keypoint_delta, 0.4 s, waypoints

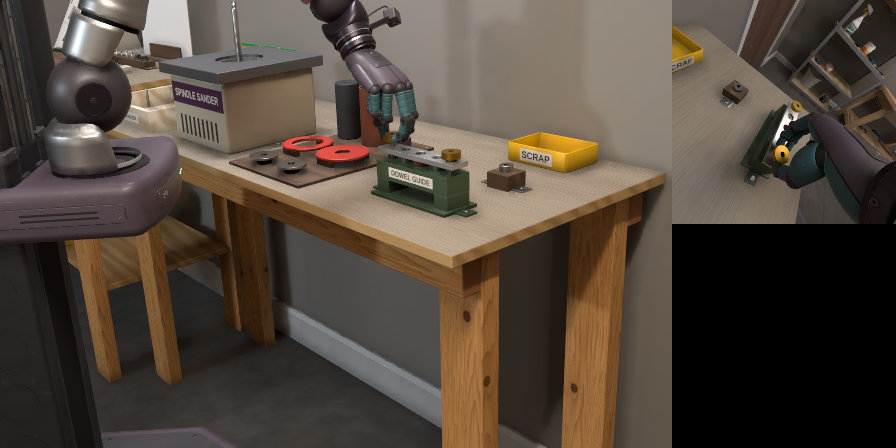R 70 322 1284, 0 100 0, 62 0 -79, 22, tips 16 28 124, 23 65 125, 6 66 124, -10 41 63, -21 40 57. Base. Camera 421, -2 34 94, 100 6 0

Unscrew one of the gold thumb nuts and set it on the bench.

R500496500509500487490500511t502525491i499488497m500489496r500500496l501500497 B500500500
